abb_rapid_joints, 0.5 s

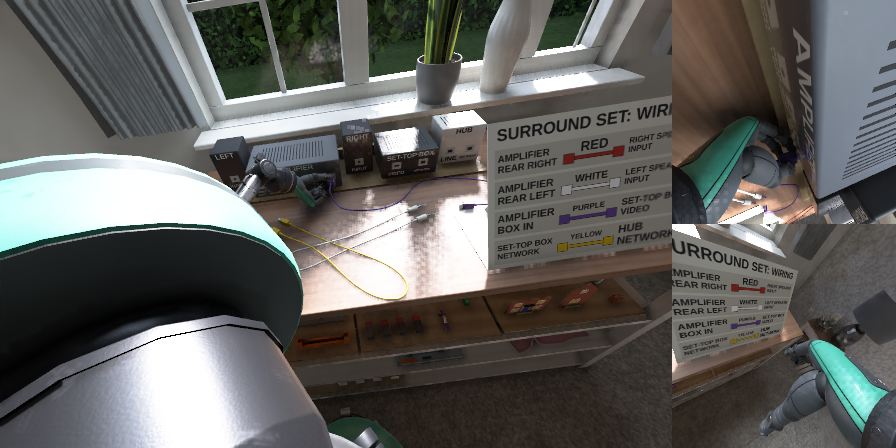R joints 50 -14 -19 107 -13 -115 15, 534 -41 258, 0 0 -100, 100 0 0, 96, tips 15 -12 123, 21 106 124, 4 106 125, -13 107 122, -28 104 102. L joints -7 41 38 82 75 -59 127, 466 617 51, 98 -15 -9, 8 -6 99, 7, tips 15 -34 124, 29 -56 125, 5 -56 125, -10 -43 56, -22 -41 51. Torso joints 224. Base. Head 52 40. Camera 117 66 516, 38 60 -70, 77 -62 -12
T_ROB_R: MoveAbsJ [49.5,-13.7,-19.2,106.6,-12.6,-114.6,15.3], vmax, fine, tool0;
T_ROB_R: g_MoveTo 96.0;
T_ROB_R: Set_thumb [15.0,-12.0,123.1];
T_ROB_R: Set_index [21.1,105.7,124.2];
T_ROB_R: Set_middle [4.0,106.2,125.3];
T_ROB_R: Set_ring [-12.5,106.7,121.6];
T_ROB_R: Set_little [-28.1,104.4,102.2];
T_ROB_L: MoveAbsJ [-6.9,40.6,38.1,81.6,75.4,-58.7,127.1], vmax, fine, tool0;
T_ROB_L: g_MoveTo 7.4;
T_ROB_L: Set_thumb [15.4,-33.7,124.4];
T_ROB_L: Set_index [28.6,-55.7,125.0];
T_ROB_L: Set_middle [4.8,-56.4,125.2];
T_ROB_L: Set_ring [-9.9,-42.8,56.0];
T_ROB_L: Set_little [-21.7,-41.4,51.2];
Set_torso [223.5];
Set_base [0.0,0.0,0.0];
Set_head [51.6,39.7];

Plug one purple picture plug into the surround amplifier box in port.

T_ROB_R: MoveAbsJ [49.5,-13.7,-19.3,106.5,-12.7,-114.5,15.4], vmax, fine, tool0;
T_ROB_L: MoveAbsJ [-6.3,41.2,38.2,80.9,75.2,-57.9,126.9], vmax, fine, tool0;
T_ROB_L: g_MoveTo 0.0;
T_ROB_L: Set_thumb [20.3,-72.8,103.4];
T_ROB_L: Set_index [19.8,-37.6,116.4];
T_ROB_L: Set_middle [5.1,-37.6,115.0];
T_ROB_L: Set_ring [-10.0,-43.0,55.6];
T_ROB_L: Set_little [-21.0,-40.6,52.1];
Set_base [0.1,0.2,0.0];
